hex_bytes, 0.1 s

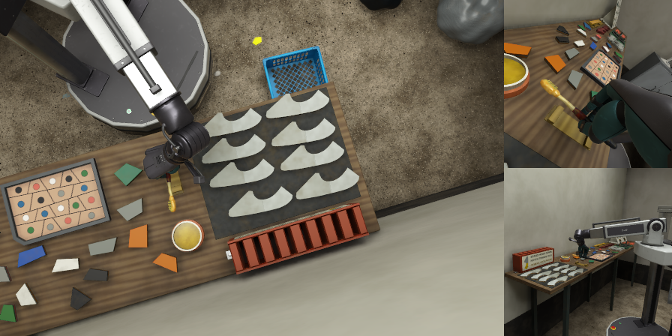R -234 1265 102, 5 100 -4, -95 4 -31, 6, tips 15 36 122, 21 58 122, 4 56 123, -13 53 119, -28 55 107. Base. Camera 2144, 0 100 9, 100 0 0

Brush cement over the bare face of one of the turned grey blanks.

8377F27E48D07F584DFFF800800800800800800800800800800800800800800800800800800
